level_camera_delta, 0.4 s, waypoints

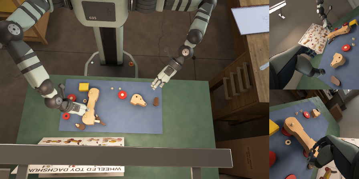R -216 977 215, -13 99 2, 98 13 -14, 8, tips 15 24 91, 15 52 92, 5 37 57, -9 35 50. L 166 881 334, -23 94 -24, 61 33 72, 52, tips 13 -7 105, 20 -71 106, 5 -71 105, -8 -34 55. Base. Camera 1065, 6 95 32, 100 -6 0

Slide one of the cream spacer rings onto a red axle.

R524510470500500503492t500504499i501495498m500500499r500500499 L500500500500500500501t500500500i500499500m501500500r500500500 B500500500
